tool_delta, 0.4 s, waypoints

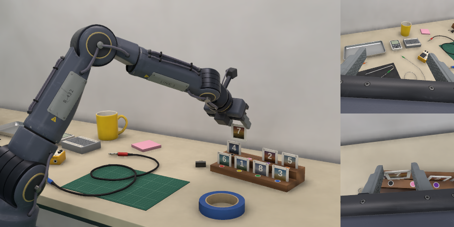R 186 389 1369, 45 64 62, 81 0 -58, 49. L -756 219 1480, 79 31 53, 55 2 -83, 110. Base. Camera 1334, -1 25 97, 100 3 0

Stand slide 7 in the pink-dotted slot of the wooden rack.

R503539506490501508496 L500500500500500500500 B500500500
